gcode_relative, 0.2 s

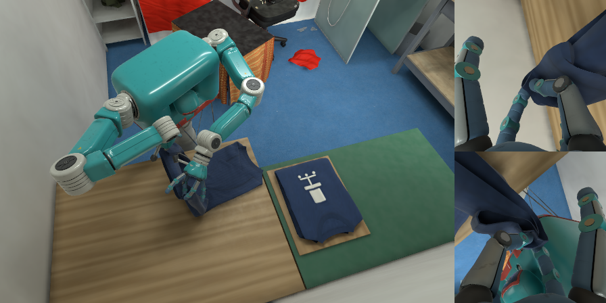R 196 -218 261, -45 6 -89, -83 35 44, 0, tips 0 -4 121, 75 0 122, 0 7 125, -76 0 122. L 432 -310 260, 25 -85 -46, -83 6 -56, 0, tips 0 8 120, 75 0 122, 0 -5 125, -75 0 122. Base. Camera 760 -451 1132, -34 37 -86, 74 67 0

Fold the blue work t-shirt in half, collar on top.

T1 G91 G1 X0.4 Y0.6 Z-0.3
T2 G91 G1 X0.3 Y0.0 Z-0.3
